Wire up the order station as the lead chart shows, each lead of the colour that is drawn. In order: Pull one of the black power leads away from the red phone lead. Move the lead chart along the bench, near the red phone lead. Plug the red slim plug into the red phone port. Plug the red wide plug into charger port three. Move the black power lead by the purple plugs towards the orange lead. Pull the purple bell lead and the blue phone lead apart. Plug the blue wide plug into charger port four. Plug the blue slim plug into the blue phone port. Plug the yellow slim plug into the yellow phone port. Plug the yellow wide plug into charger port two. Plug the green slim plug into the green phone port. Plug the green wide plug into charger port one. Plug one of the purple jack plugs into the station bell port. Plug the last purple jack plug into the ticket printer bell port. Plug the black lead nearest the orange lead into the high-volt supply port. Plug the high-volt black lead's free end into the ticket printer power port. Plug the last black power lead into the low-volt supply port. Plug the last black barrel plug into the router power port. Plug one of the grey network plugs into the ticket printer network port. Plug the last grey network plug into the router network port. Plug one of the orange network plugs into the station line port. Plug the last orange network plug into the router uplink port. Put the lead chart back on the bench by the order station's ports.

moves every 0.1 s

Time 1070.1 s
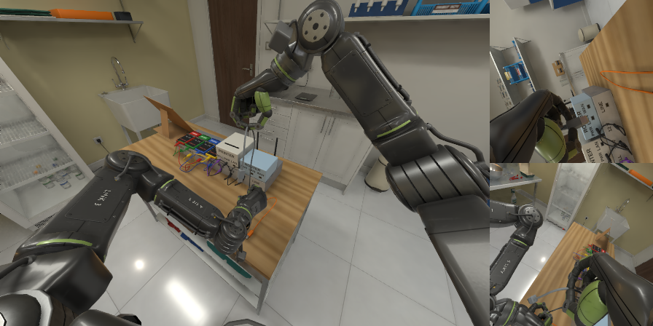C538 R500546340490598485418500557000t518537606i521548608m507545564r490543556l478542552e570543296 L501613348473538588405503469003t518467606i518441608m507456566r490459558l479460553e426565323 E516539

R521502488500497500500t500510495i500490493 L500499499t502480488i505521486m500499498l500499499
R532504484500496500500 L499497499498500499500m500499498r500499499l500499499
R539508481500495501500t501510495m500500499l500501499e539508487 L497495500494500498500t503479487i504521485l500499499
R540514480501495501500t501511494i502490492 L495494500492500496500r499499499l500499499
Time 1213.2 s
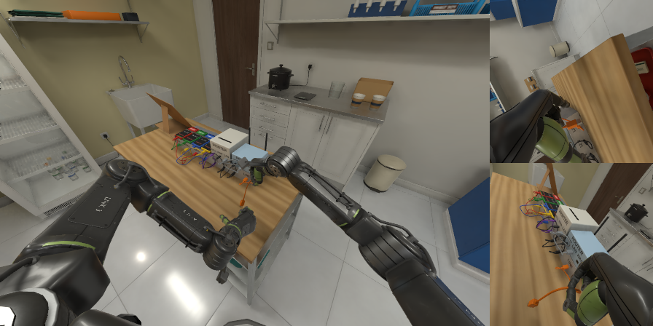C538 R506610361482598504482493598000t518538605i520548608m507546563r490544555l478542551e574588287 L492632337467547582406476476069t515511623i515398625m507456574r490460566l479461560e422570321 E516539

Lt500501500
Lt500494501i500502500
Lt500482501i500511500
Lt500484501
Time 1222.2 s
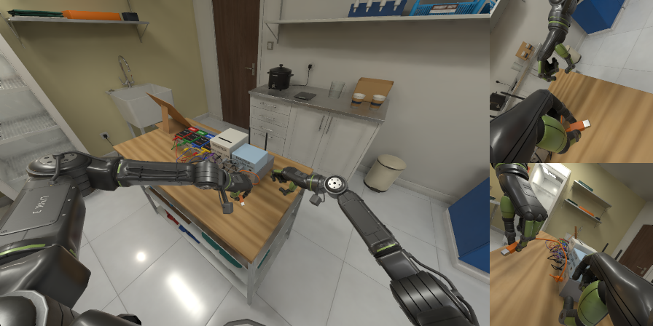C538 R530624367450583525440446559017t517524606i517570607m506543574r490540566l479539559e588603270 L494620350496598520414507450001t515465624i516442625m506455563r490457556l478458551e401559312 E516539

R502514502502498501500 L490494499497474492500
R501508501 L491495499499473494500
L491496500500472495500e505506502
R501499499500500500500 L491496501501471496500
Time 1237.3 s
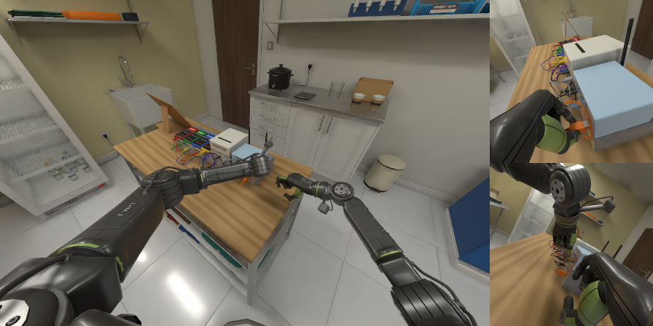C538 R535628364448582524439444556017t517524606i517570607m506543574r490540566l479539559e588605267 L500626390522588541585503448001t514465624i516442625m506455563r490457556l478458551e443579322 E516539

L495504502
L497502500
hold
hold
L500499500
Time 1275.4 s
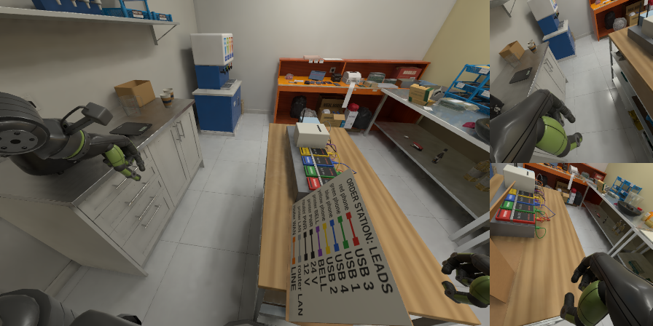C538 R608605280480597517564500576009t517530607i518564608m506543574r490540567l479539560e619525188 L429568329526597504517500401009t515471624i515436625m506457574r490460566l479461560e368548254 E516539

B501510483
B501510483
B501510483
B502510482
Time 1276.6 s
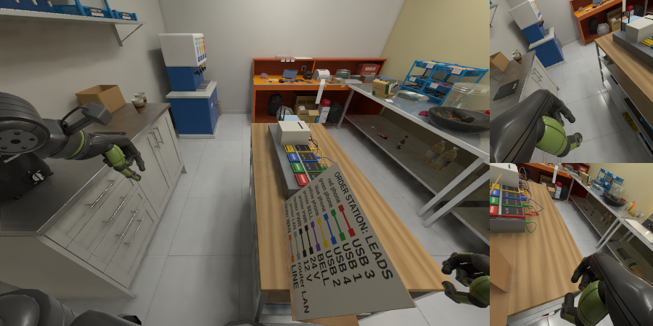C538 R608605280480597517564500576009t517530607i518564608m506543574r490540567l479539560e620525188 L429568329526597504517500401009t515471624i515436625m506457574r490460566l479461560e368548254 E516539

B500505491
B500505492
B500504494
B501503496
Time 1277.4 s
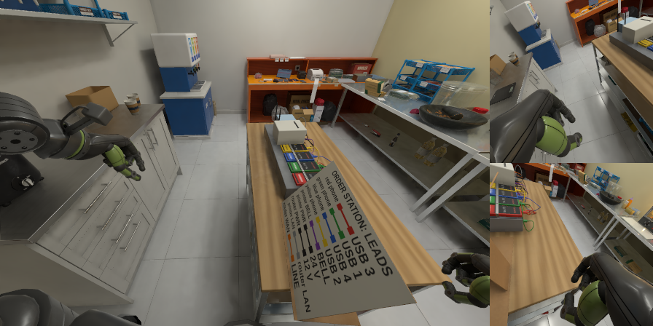C538 R608605280480597517564500576009t517530607i518564608m506543574r490540567l479539560e619525187 L429568329526597504517500401009t515471624i515436625m506457574r490460566l479461560e368548254 E516539

hold
hold
hold
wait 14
B500501498
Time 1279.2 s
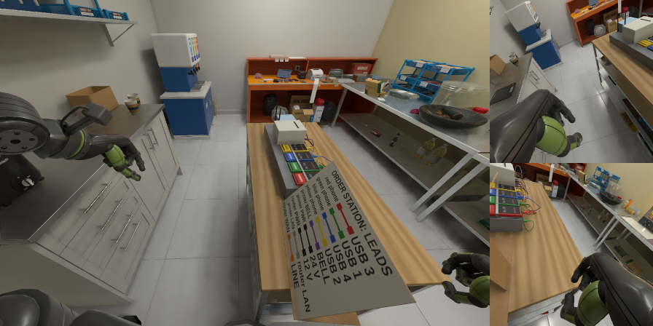C538 R608605280480597517564500576009t517530607i518564608m506543574r490540567l479539560e620525188 L429568329526597504517500401009t515471624i515436625m506457574r490460566l479461560e368548254 E516539

B497506489
B492514474
B487524458
B483532445
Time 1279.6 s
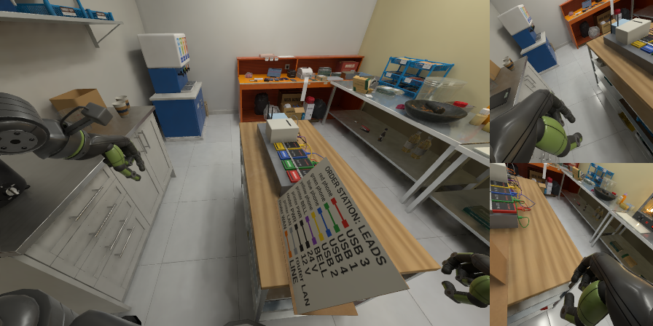C538 R607606280480597516564500576009t517530607i518564608m506543574r490540567l479539560e617525187 L429568329525597504517500401009t515471624i515436625m506457574r490460566l479461560e365548253 E516539

B481536437
B481537435
B482535438
B485530447
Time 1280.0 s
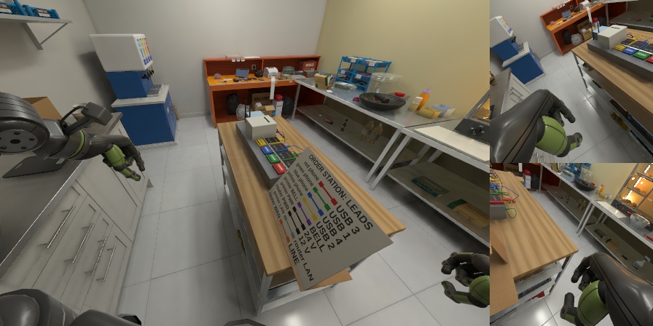C538 R608605281481597517564499577009t517530607i518564608m506543574r490540567l479539560e621525188 L429568329526596504517500401009t515471624i515436625m506457574r490460566l479461560e369548254 E516539

B489522460
B493513476
B498505490
B500504492
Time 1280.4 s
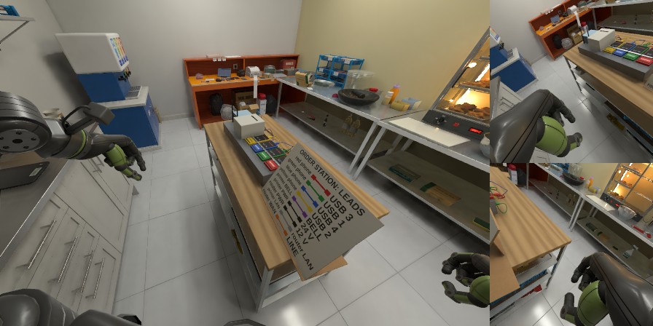C538 R609605281481597517564499576009t517530607i518564608m506543574r490540567l479539560e621525188 L430568329526596504517500401009t515471624i515436625m506457574r490460566l479461560e369548255 E516539

B500509484
B500516472
B501522463
B501527454
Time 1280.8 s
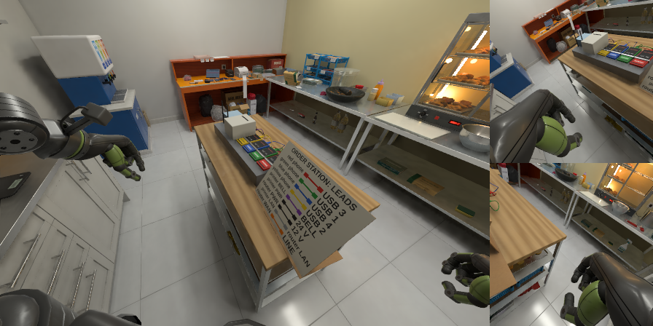C538 R607605281480597517564500576009t517530607i518564608m506543574r490540567l479539560e618525188 L429568329525597504517500401009t515471624i515436625m506457574r490460566l479461560e366548254 E516539

B501532446
B502536438
B502539432
B503541427
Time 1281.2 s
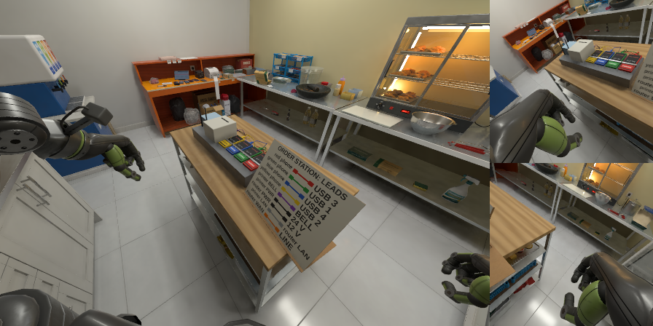C538 R608605281480597517564500577009t517530607i518564608m506543574r490540567l479539560e619525188 L429568329526597504517500401009t515471624i515436625m506457574r490460566l479461560e367548254 E516539

B503543424
B503545421
B503546421
B503546421
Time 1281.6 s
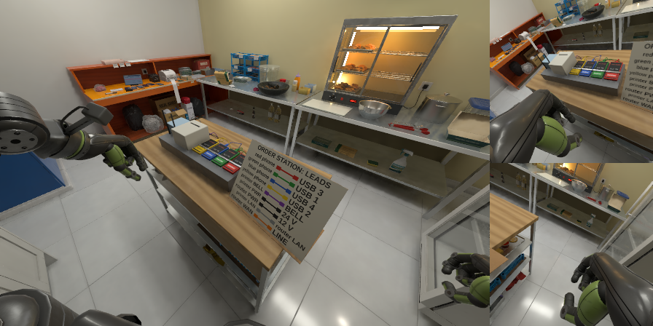C538 R608605281480597517564500576009t517530607i518564608m506543574r490540567l479539560e619525188 L429568329526597504517500401009t515471624i515436625m506457574r490460566l479461560e368548254 E516539

B503544422
B503542425
B503540431
B502537436
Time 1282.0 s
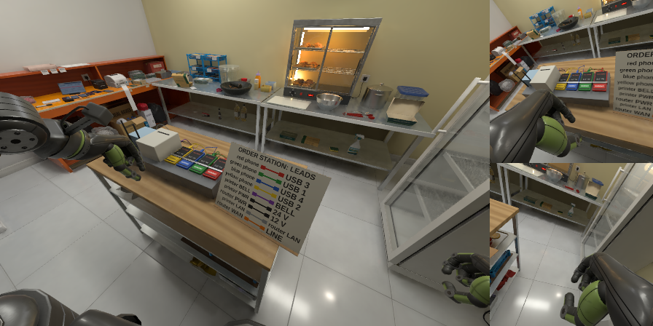C538 R608605280481597517564500576009t517530607i518564608m506543574r490540567l479539560e620525188 L429568329526597504517500401009t515471624i515436625m506457574r490460566l479461560e368548254 E516539

B502533442
B501528451
B501523459
B501518468
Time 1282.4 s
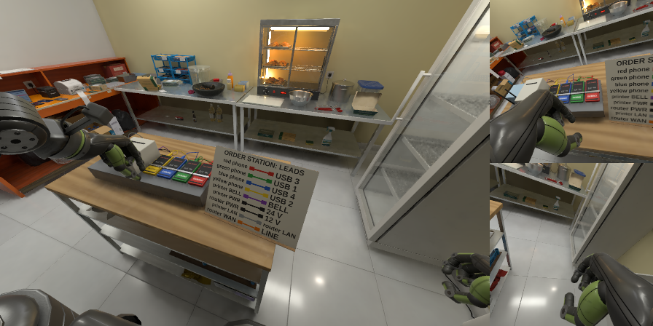C538 R608605280481597517564500576009t517530607i518564608m506543574r490540567l479539560e620525187 L430568329526597504517499401009t515471624i515436625m506457574r490460566l479461560e369548254 E516539

B500512478
B500506489
B501506497
B502515500
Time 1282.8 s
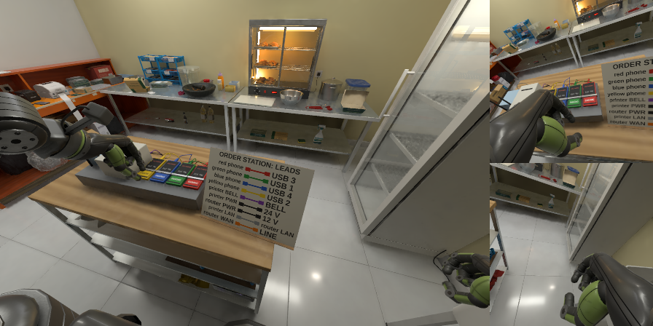C538 R608605280480597517564500576009t517530607i518564608m506543574r490540567l479539560e619525188 L429568329526597504517500401009t515471624i515436625m506457574r490460566l479461560e368548254 E516539

B504529500
B505540499
B506542499
B505537500
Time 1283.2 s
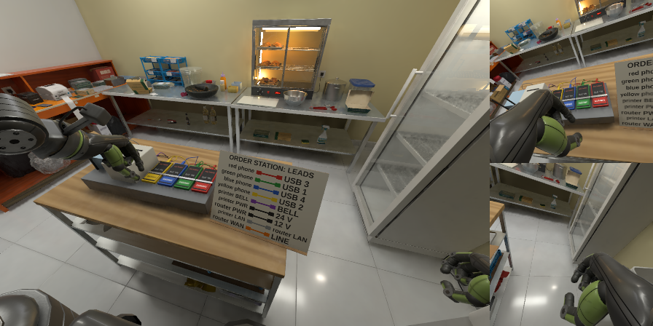C538 R607605281481597517564500577009t517530607i518564608m506543574r490540567l479539560e619525188 L428568329526597504517500401009t515471624i515436625m506457574r490460566l479461560e367548253 E516539

B503525500
hold
hold
hold
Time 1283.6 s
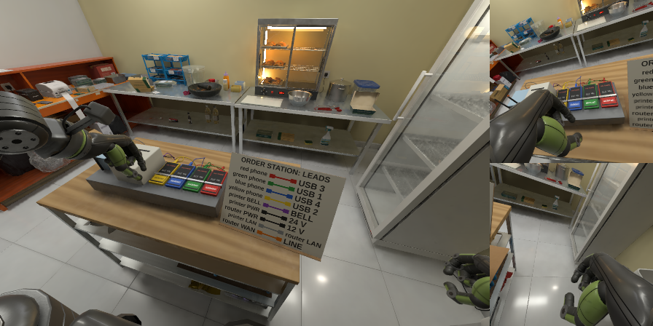C538 R609605280481597517565500576009t517530607i518564608m506543574r490540567l479539560e621524187 L431568329526597504517500401009t515471624i515436625m506457574r490460566l479461560e370548254 E516539

hold
hold
hold
hold
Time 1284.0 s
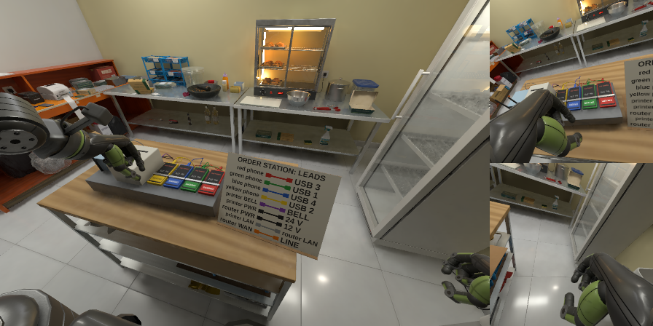C538 R608605280480597517564500577009t517530607i518564608m506543574r490540567l479539560e619525188 L429568329526597504517500401009t515471624i515436625m506457574r490460566l479461560e368548254 E516539

hold
hold
hold
Lt500502500i500496501m500500501
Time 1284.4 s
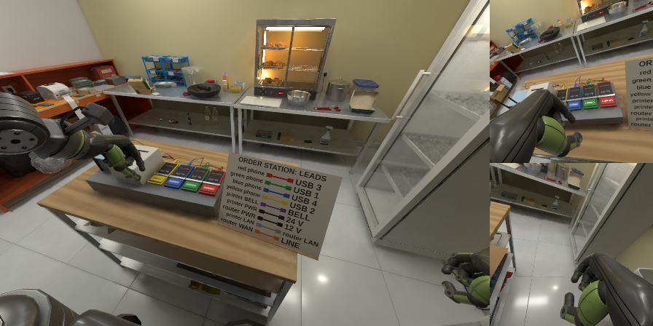C538 R608605280480597517564500576009t517530607i518564608m506543574r490540567l479539560e619525188 L429568329526597504517500401009t515471624i515436625m506457574r490460566l479461560e368548254 E516539

Lt500512502i500487502m499500513r500501505l500500502
Lt500525502i501474502m498484537r499495531l502504516
Lt501531500i503470500m497452547r495466553l498486541
Lt501529497i504473497m499441534r495443547l493451544
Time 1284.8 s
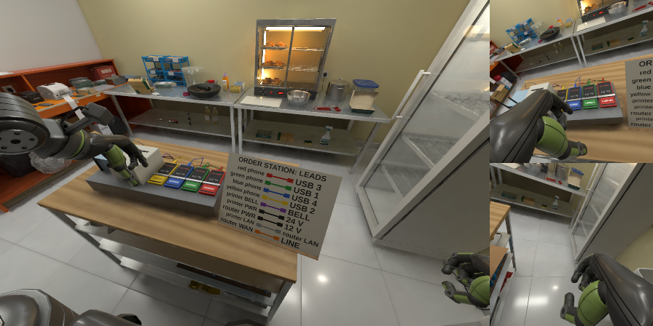C538 R608605280480597517564500576009t517530607i518564608m506543574r490540567l479539560e620525188 L429568329526597504517500401053t515494626i516410628m504441613r489455600l480464581e368548254 E516539

Li505484496m500454512r496445523l492437524
Lr501469503l494454502
Lm500493499r502485498l500480495
Lr503491498l501493497
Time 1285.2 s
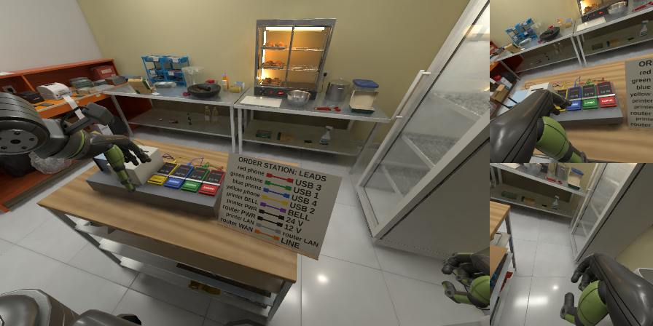C538 R608605280480597517564500576009t517530607i518564608m506543574r490540567l479539560e619525188 L429568329526597504517500401096t516511623i521398626m504395625r486399623l471401605e368548254 E516539

Lr502494499l501496498
Rt500498502i499502503m500500501 Ll500496498
Rt501490510i498512512m499500513r500499505l501500501
Rt501479517i500527517m498517537r499505532l502496516
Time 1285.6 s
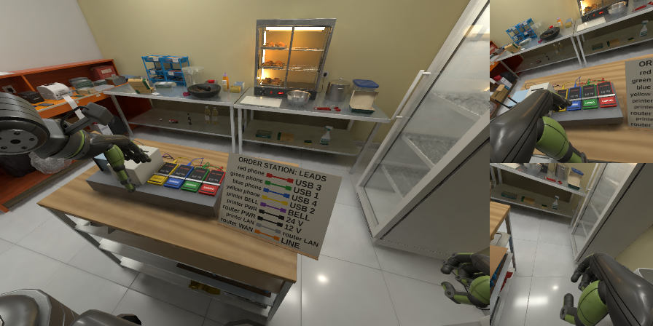C538 R608605280480597517564500576014t518527610i516569613m506543578r490540568l479539560e620525188 L429568329526597504517500401096t516512623i521399626m504394625r488393622l472396602e368548254 E516539

Rt500466514i500534512m496548547r496534552l498514541
Rt500471506i502526503m498559534r499564545l493548545
Rt497480499i504510499m500546512r499559521l492561526
Ri504504499m501520500r499529503l495550500
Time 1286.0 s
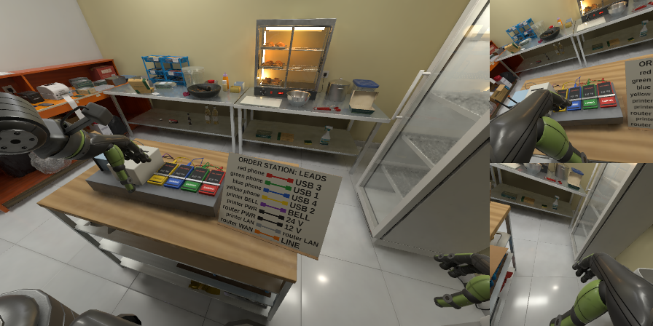C538 R608605280480597517564500577094t517492624i518602625m503599626r488595623l473580610e620525188 L429568329526597504517500401096t516512623i521399626m504394625r488393622l472396602e368548254 E516539

Rm501507499r500511499l500520494
Rr499505499l500509495
hold
Rl499506497
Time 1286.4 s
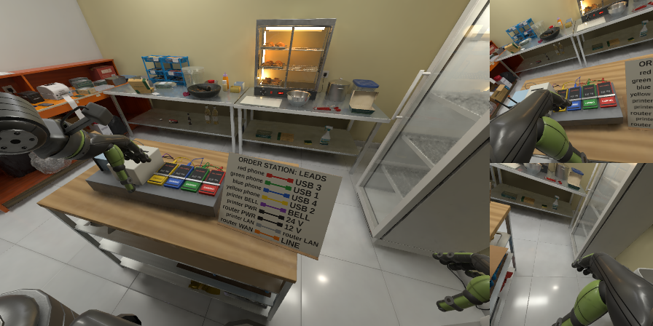C538 R608605280480597517564500577096t515488623i521606624m504606625r487606622l473600605e620525188 L429568329526597504517500401096t516512623i521399626m504394625r488393622l472396602e368548254 E516539

Rr500501500
hold
hold
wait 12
R499500501t500502501i500499500m500498500r500499500l500499500 L500501501i500498499m500502500r500501500l500501500
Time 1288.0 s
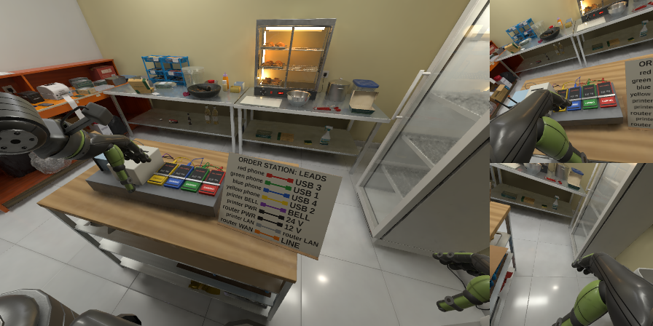C538 R608605280480597517564500576096t515488623i521606624m504606625r487607622l472604602e620525188 L429568329526597504517500401096t516512623i521399626m504394625r488393622l472396602e368548254 E516539

R497500508500501501500t500518501i500488501m500487500r500488500l500491505 L504505507497502498500t499489501i500509500m500513500r500512500l500509505
R494500516500503503500t500517501i500487501l500492504 L508511514494504496500l500508504
R492502524499504504500t500513500i500487500m500487500r500488500 L513518523491506494500t500486500i500508499m500513500r500511500
R490503531499504506500t500505500i500488500m500488500r500488500l500489503 L517523530489507493500t500489500i500508499m500513500r500511500l500511503
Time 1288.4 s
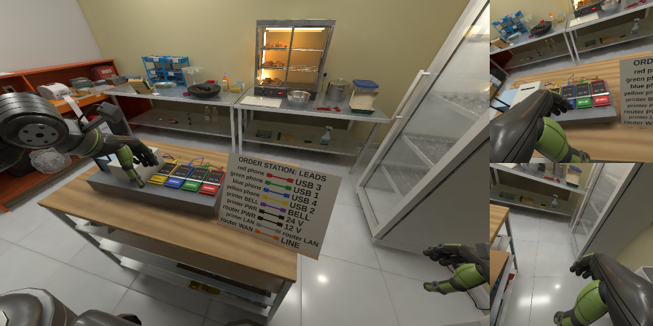C538 R605605287478596517567502574073t515505624i521592625m504593625r487595622l473594607e625533193 L433573335531595495511491401077t515500624i521408626m504407625r488405622l473406607e369549261 E516539

R489503536498503508500t500506500i500495500m500490500r500488500l500494502 L520526534488508492500i500505500m500506500r500507500l500505502
R488503538497502510500t500506500i500495500m500495500r500495500l500495501 L521528535487509491500t500491500i500505500m500503500r500509500l500506501
R488503539496499513500t500504500m499500500r500497500l500499499 L522529535487510490500t500495500i500504500m500503500r500504500l500501499
R488502540495497515500t500513499i500491500m500497500l499500499 L521529534487510490500t500492500i500504500m500503500r500504500l500502499
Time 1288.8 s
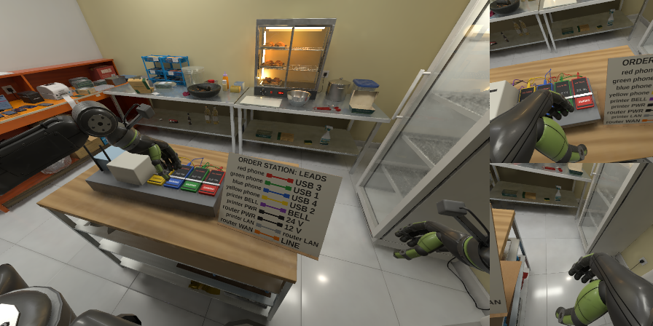C538 R600607302464592513567516572058t515511624i521584625m504584625r487585622l474583611e631559207 L442585348541587471495471405059t515489624i521415625m504415625r488416622l473415610e374554280 E516539

R487503539495494516500t500504500i500497500m500498500r500498500l499502498 L521529534487509490500t501482498i500510499m500507499
R486503538495492517500t500498500i501500500l499502499 L521528534487508491500t500496500i500502500m500501500
R487503536496490517500l499503499 L521529534488508492500t500506500i500499500
R488502534497488517500i500502500l500502499 L522528533491507493500e538515540
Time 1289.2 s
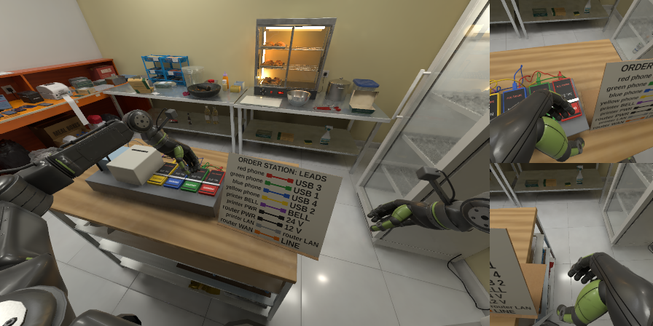C538 R593608319441581500552538577054t515513624i521581625m504582625r487583622l473584610e627579227 L451597363547572449476454414048t515482624i521420625m504418625r488417622l473415609e387563299 E516539

R487502530498488515500 L522526530494504495500
R486502525498490512500 L521523526498502498500
R484501519499493508500 L523517516500500500500
R482500514500496505500 L524509506
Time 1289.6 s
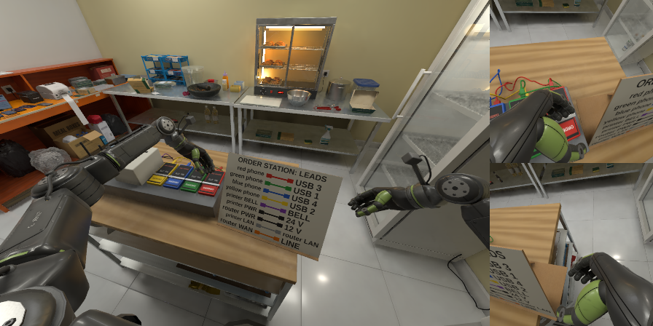C538 R586609330428568487531549581055t515512624i521582625m504582625r487583622l473585609e621585242 L461608374547566442470450419055t515488624i521418625m504418625r488417622l473415609e401568310 E516539

R483499508 L521503498
R485499504 L517500494
R486498504 L515499493
R484499505500500500500 L516499493
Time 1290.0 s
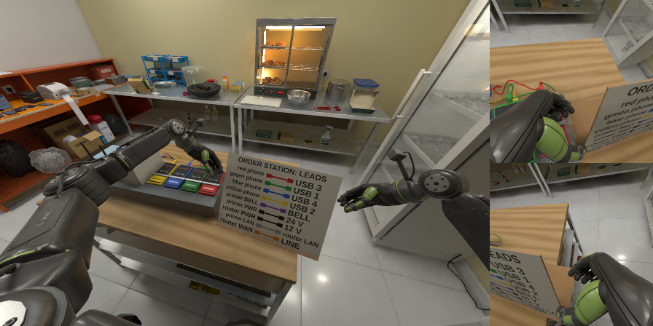C538 R579609333427567486530549582055t515512624i521582625m504582625r487583622l473585609e619587247 L470609373547567443471451418055t515488624i521418625m504418625r488417622l473415609e403569312 E516539

R483499506 L517499493
R482499506 L518499492
R482499505 L518499492
R482499505 L517499492
